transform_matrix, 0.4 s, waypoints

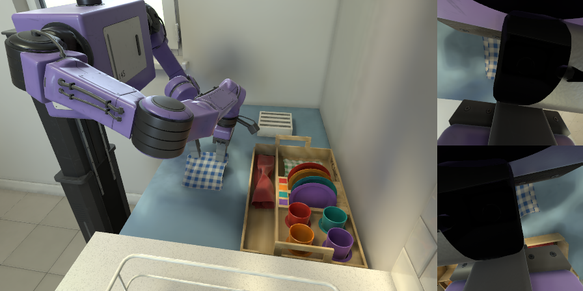R 380 -1 902, -13 1 -99, 4 100 0, 11. L 297 1 902, 15 -1 -99, -4 -100 0, 3. Base. Camera 512 -716 1405, -16 83 -54, 98 18 -2
right matrix: -0.990 0.044 -0.134 0.380 0.043 0.999 0.011 -0.001 0.135 0.005 -0.991 0.902; gripper: 0.011
left matrix: 0.988 -0.041 0.148 0.297 -0.040 -0.999 -0.008 0.001 0.148 0.002 -0.989 0.902; gripper: 0.003
base: 0.000 0.000 0.000

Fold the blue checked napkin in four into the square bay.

right matrix: -0.982 0.127 -0.141 0.397 0.125 0.992 0.018 -0.001 0.142 0.000 -0.990 0.956; gripper: 0.002
left matrix: 0.982 -0.125 0.139 0.315 -0.125 -0.992 -0.013 0.008 0.139 -0.005 -0.990 0.956; gripper: 0.002
